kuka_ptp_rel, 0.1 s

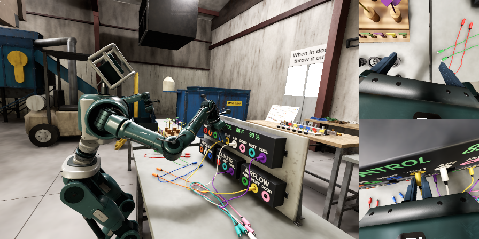R joints 66 32 -35 84 43 -98 26, 634 -266 222, 52 -1 -85, -1 -100 0, 13. L joints -30 89 48 121 92 -85 16, 396 386 223, 36 -9 -93, -25 -97 0, 110. Torso joints 334. Base. Camera 76 -1038 469, 35 92 -16, 94 -35 5

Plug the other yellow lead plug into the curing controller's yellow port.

R: PTP_REL {A1 -0.13, A2 0.18, A3 0.05, A4 0.51, A5 -0.11, A6 -0.05, A7 0.23}
R: GRIP(38.1)
L: PTP_REL {A1 0.03, A2 -0.04, A3 0.03, A4 0.04, A5 0.00, A6 -0.05, A7 0.01}
